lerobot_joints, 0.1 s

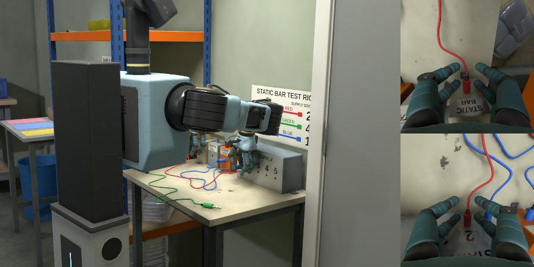R joints 79 -2 -86 52 83 -78 -30, 547 67 879, 2 15 -99, 12 98 16, 26, tips 19 -22 131, 19 21 131, -19 21 131, -19 -21 131. L joints 67 35 -53 50 53 -96 -93, 600 390 881, -1 13 -99, 17 98 12, 26, tips 19 22 131, 19 -20 131, -19 -21 131, -19 21 131. Torso joints 683. Base. Camera -644 -986 1326, 67 72 -20, 73 -68 1
{"right_j1.pos": 79.2, "right_j2.pos": -2.2, "right_j3.pos": -86.3, "right_j4.pos": 51.9, "right_j5.pos": 83.0, "right_j6.pos": -78.4, "right_j7.pos": -29.5, "right_grip.pos": 24, "right_thumb_x.pos": 18.6, "right_thumb_y.pos": -21.8, "right_thumb_z.pos": 131.0, "right_index_x.pos": 18.6, "right_index_y.pos": 20.7, "right_index_z.pos": 130.8, "right_middle_x.pos": -18.6, "right_middle_y.pos": 20.7, "right_middle_z.pos": 131.0, "right_ring_x.pos": -18.6, "right_ring_y.pos": -20.6, "right_ring_z.pos": 130.7, "left_j1.pos": 66.5, "left_j2.pos": 35.0, "left_j3.pos": -52.6, "left_j4.pos": 49.8, "left_j5.pos": 53.2, "left_j6.pos": -95.6, "left_j7.pos": -92.9, "left_grip.pos": 23, "left_thumb_x.pos": 18.8, "left_thumb_y.pos": 21.8, "left_thumb_z.pos": 130.9, "left_index_x.pos": 18.6, "left_index_y.pos": -20.3, "left_index_z.pos": 130.7, "left_middle_x.pos": -18.6, "left_middle_y.pos": -20.6, "left_middle_z.pos": 131.2, "left_ring_x.pos": -18.6, "left_ring_y.pos": 20.8, "left_ring_z.pos": 130.8, "t1.pos": 683.2, "forward.pos": 0.0, "left.pos": 0.0, "turn_left.pos": 0.0}

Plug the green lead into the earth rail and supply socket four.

{"right_j1.pos": 80.4, "right_j2.pos": 1.5, "right_j3.pos": -86.0, "right_j4.pos": 60.2, "right_j5.pos": 83.3, "right_j6.pos": -80.2, "right_j7.pos": -23.8, "right_grip.pos": 24, "right_thumb_x.pos": 18.6, "right_thumb_y.pos": -21.8, "right_thumb_z.pos": 130.6, "right_index_x.pos": 18.6, "right_index_y.pos": 21.4, "right_index_z.pos": 130.8, "right_middle_x.pos": -18.6, "right_middle_y.pos": 21.5, "right_middle_z.pos": 130.8, "right_ring_x.pos": -18.6, "right_ring_y.pos": -21.4, "right_ring_z.pos": 130.4, "left_j1.pos": 64.5, "left_j2.pos": 39.6, "left_j3.pos": -50.7, "left_j4.pos": 59.1, "left_j5.pos": 54.8, "left_j6.pos": -99.8, "left_j7.pos": -87.1, "left_grip.pos": 24, "left_thumb_x.pos": 18.9, "left_thumb_y.pos": 21.5, "left_thumb_z.pos": 131.0, "left_index_x.pos": 18.6, "left_index_y.pos": -21.5, "left_index_z.pos": 130.7, "left_middle_x.pos": -18.6, "left_middle_y.pos": -21.4, "left_middle_z.pos": 131.1, "left_ring_x.pos": -18.6, "left_ring_y.pos": 21.4, "left_ring_z.pos": 130.7, "t1.pos": 683.3, "forward.pos": 0.0, "left.pos": 0.0, "turn_left.pos": 0.0}
